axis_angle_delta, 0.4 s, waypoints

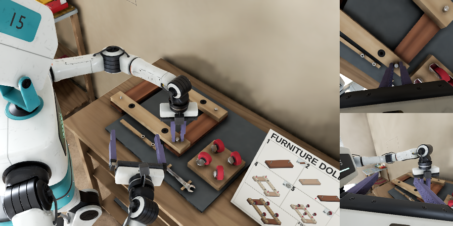R 353 -68 255, 15 99 -7, 94 -16 -29, 128. L 529 35 71, 0 0 -100, 97 -25 0, 21. Base. Camera 247 -741 1076, 21 65 -73, 95 -30 1

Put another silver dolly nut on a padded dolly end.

right position: 0.0 0.0 0.0
left position: 0.0 0.0 0.0; rotation: 0.02 0.04 -1.00 0.1; gripper: 1.1
base: 0.0 0.0 0.0
